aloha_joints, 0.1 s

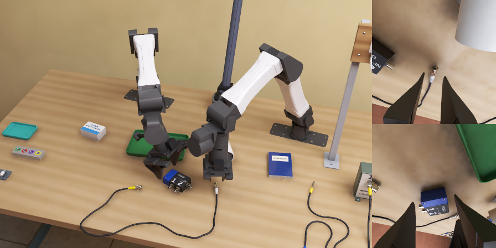R joints 31 30 85 46 71 -43, 428 -49 38, 8 43 -90, -97 23 2, 72. L joints 27 26 90 56 98 49, 403 113 39, 19 6 -98, -38 93 -2, 34. Camera 1317 432 1042, -71 -32 -63, -39 92 -3
[0.477, 0.458, 1.568, 0.969, 1.715, 0.852, 0.46, 0.537, 0.528, 1.491, 0.808, 1.237, -0.746, 0.96]

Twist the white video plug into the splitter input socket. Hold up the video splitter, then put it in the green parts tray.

[0.455, 0.485, 1.587, 0.919, 1.697, 0.843, 0.46, 0.549, 0.547, 1.509, 0.763, 1.236, -0.750, 0.97]
